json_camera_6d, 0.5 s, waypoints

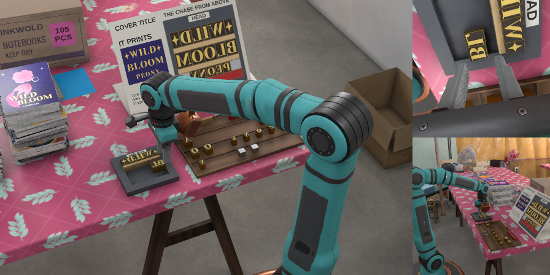R -119 46 1936, 0 75 66, -41 -60 68, 35. Camera 1378, -1 -75 -66
{"arm": {"position": [-0.119, 0.046, 1.936], "rotation": [-0.911, 0.275, -0.307, -0.412, -0.604, 0.682], "gripper": 0.035}}

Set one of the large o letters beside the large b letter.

{"arm": {"position": [-0.034, 0.019, 1.968], "rotation": [-0.911, 0.276, -0.305, -0.412, -0.605, 0.682], "gripper": 0.035}}
